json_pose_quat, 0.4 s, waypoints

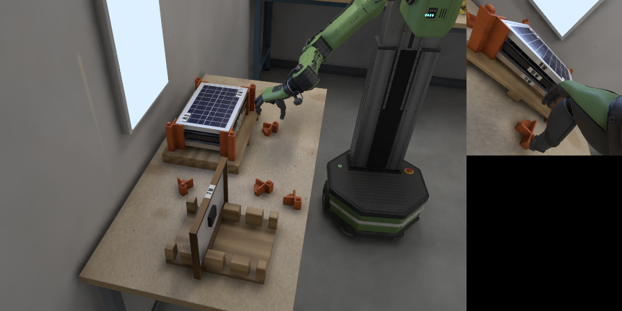R 395 -573 102, -22 -4 -98, -21 -97 9, 72, tips 15 2 124, 24 88 125, 6 91 125, -10 41 66. Base. Camera 1695 -551 972, -76 -10 -64, -12 99 0
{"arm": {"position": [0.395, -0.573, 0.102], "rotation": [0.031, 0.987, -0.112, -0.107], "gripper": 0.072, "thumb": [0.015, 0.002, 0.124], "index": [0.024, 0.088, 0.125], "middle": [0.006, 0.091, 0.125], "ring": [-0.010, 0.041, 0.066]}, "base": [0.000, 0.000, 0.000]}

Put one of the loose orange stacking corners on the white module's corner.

{"arm": {"position": [0.391, -0.574, 0.044], "rotation": [-0.016, 0.979, -0.159, -0.123], "gripper": 0.036, "thumb": [0.015, 0.020, 0.124], "index": [0.024, 0.068, 0.125], "middle": [0.006, 0.071, 0.125]}}
